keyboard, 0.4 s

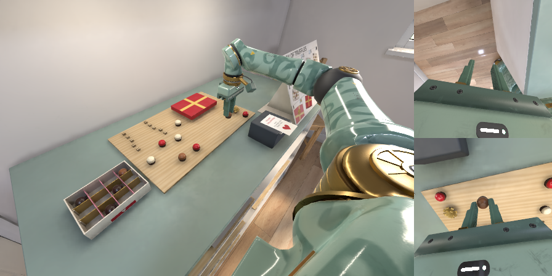R 87 351 556, -1 100 1, -63 0 -78, 25. L -519 351 -19, 0 100 0, 94 -1 34, 38. Base. Head -46 42. Camera 1240, 0 66 75, 100 0 0

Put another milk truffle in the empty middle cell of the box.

R> a79 r4 s72 x4
